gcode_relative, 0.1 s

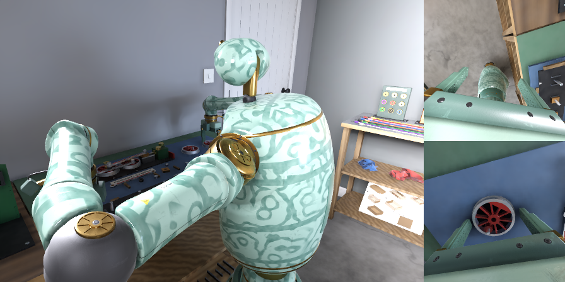R 415 -518 29, 0 0 -100, -91 42 0, 105. L 361 367 124, -1 -1 -100, 58 -82 0, 110. Base. Camera -58 717 508, 33 -88 -33, -93 -36 1

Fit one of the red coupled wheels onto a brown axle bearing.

T1 G91 G1 X0.7 Y-0.5 Z-0.4 A0.0 B-0.2 C0.0 S72.3
